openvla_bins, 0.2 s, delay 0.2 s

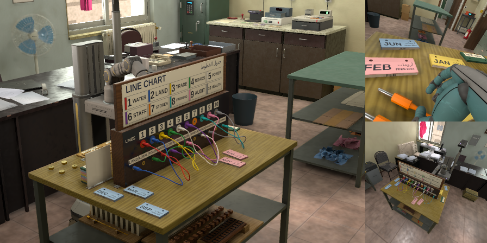R -74 26 2756, -21 70 68, 89 -15 43, 14, tips 13 21 90, 14 58 91, 6 37 62. Base. Camera 942, -1 -95 -32

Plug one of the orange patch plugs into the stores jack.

126 133 139 128 128 128 45 128 128 128 128 128 128 128 128 128 128 128 128
